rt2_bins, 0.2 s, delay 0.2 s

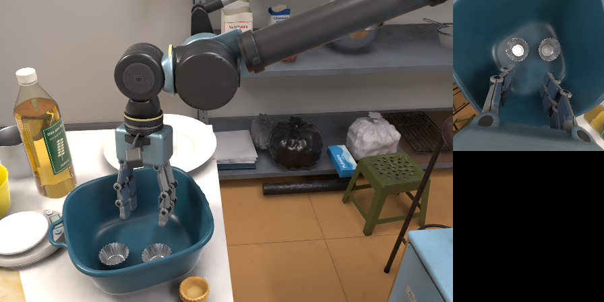R 253 793 78, -16 6 -99, 35 94 0, 60. Camera -347 705 621, 81 -8 -58, -9 -100 0

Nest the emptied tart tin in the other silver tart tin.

0 121 127 128 134 134 100 127
